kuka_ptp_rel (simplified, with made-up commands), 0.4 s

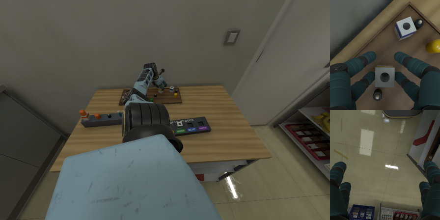R joints 129 50 -117 116 -67 83 149, 412 -180 273, 0 0 -100, 0 100 0, 112, tips 19 -66 131, 19 66 131, -19 66 131, -19 -66 131. L joints -17 56 59 52 56 -71 57, 254 812 81, 39 25 -88, 53 -85 0, 26, tips 19 21 131, 19 -21 131, -19 -22 132, -19 22 131. Torso joints 718. Base. Head 74 47. Camera 74 79 618, 18 65 -74, 96 -27 0

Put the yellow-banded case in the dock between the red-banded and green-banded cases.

R: PTP_REL {A1 -0.15, A2 -0.22, A3 -0.03, A4 -0.17, A5 -0.04, A6 -0.11, A7 0.01}
L: PTP_REL {A1 -10.59, A2 -14.86, A3 6.73, A4 29.53, A5 2.98, A6 -8.39, A7 1.83}
L: GRIP(26.3)
L: SET_middle({middle_x 0.0, middle_y 1.2, middle_z 0.2})
L: SET_ring({ring_x 0.0, ring_y -1.2, ring_z -0.2})
